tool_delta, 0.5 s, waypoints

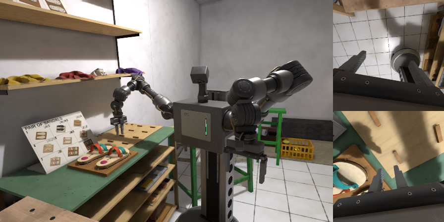R -358 465 1421, 0 100 -1, 70 0 71, 28. L 247 377 648, 0 100 0, -72 0 69, 110. Base. Camera 568, -1 22 98, 100 5 0

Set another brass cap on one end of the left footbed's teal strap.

R671609520500501529500 L500500500500500500500 B500500500
